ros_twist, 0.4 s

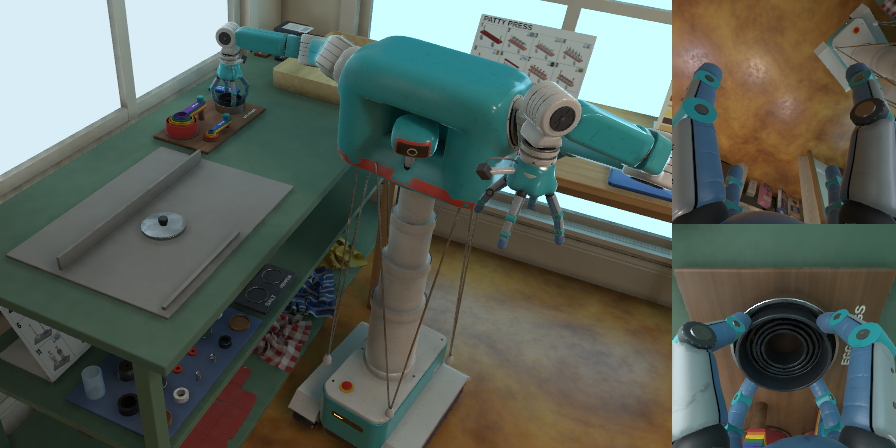R -122 -778 53, 1 0 -100, 57 82 0, 78, tips 0 -46 123, 45 0 123, 0 45 123, -45 0 123. L 422 370 367, 1 0 -100, 1 -100 0, 126, tips 0 73 123, 73 0 123, 0 -73 123, -73 0 123. Base. Camera 1371 576 987, -70 -42 -58, -56 83 7

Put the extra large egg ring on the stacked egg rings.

right_twist: {linear: {x: 0.000, y: 0.000, z: 0.000}, angular: {x: 0.00, y: 0.00, z: 0.00}}
right_gripper: {position: 0.081}
right_thumb: {thumb_x: 0.000, thumb_y: -0.027, thumb_z: 0.002}
right_index: {index_x: 0.044, index_y: 0.000, index_z: 0.005}
right_middle: {middle_x: 0.000, middle_y: 0.043, middle_z: 0.005}
right_ring: {ring_x: -0.044, ring_y: 0.000, ring_z: 0.005}
left_twist: {linear: {x: 0.000, y: 0.000, z: 0.000}, angular: {x: 0.00, y: 0.00, z: 0.00}}
left_gripper: {position: 0.126}
left_thumb: {thumb_x: 0.000, thumb_y: 0.000, thumb_z: 0.000}
left_index: {index_x: 0.000, index_y: 0.000, index_z: 0.000}
left_middle: {middle_x: 0.000, middle_y: 0.000, middle_z: 0.000}
left_ring: {ring_x: 0.000, ring_y: 0.000, ring_z: 0.000}
cmd_vel: {linear: {x: 0.000, y: 0.000}, angular: {z: 0.000}}
